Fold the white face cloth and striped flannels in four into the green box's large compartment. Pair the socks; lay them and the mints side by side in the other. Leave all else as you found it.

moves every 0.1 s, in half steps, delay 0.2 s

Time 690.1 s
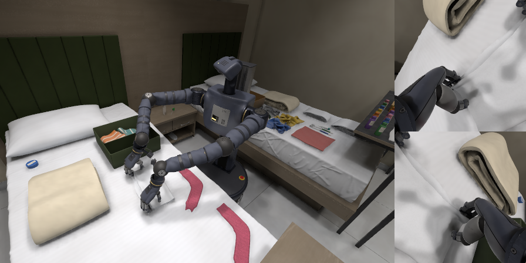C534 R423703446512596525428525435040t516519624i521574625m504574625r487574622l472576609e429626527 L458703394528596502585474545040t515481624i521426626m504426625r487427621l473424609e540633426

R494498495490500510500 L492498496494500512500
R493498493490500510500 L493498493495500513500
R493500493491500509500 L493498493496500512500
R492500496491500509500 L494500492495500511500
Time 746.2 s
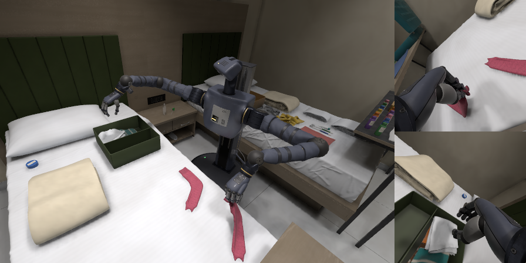C534 R375644508492599493424489436033t515523624i521570626m504570625r488571622l473573609e435619594 L548675388496600497576504564000t513459625i522451625m504450626r487453622l472451609e648622421

L494454492
L494454492
L494454492
L493454490
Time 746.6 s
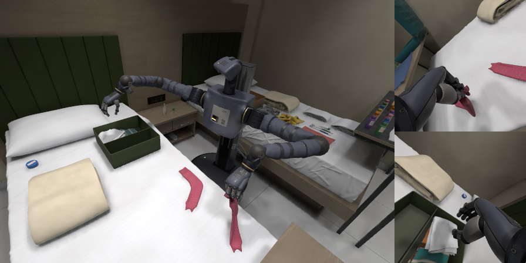C534 R375644508492599493424489436033t515523624i521570626m504570625r488571622l473573609e435619594 L547665386496600497576504564000t513459625i522451625m504450626r487453622l472451609e646619420

L491454491
L486458498
L481460501
L481462504
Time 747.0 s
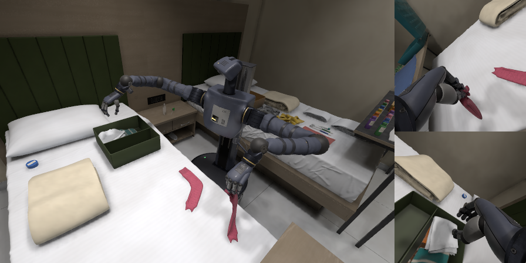C534 R375644508492599493424489436033t515523624i521570626m504570625r488571622l473573609e435619594 L545655384497600497576504564000t513459625i522451625m504450626r487453622l472451609e644616419

L481460504
L478460503e477472492
L478462503
L479462505
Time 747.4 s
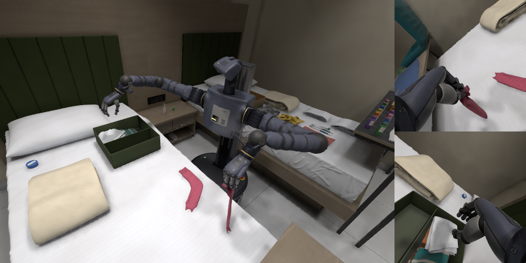C534 R375644508492599493424489436033t515523624i521570626m504570625r488571622l473573609e435619594 L542648385497600497576504564000t513459625i522451625m504450626r487453622l472451609e640613416

L480462502
L480460502
L479462505
L478476511
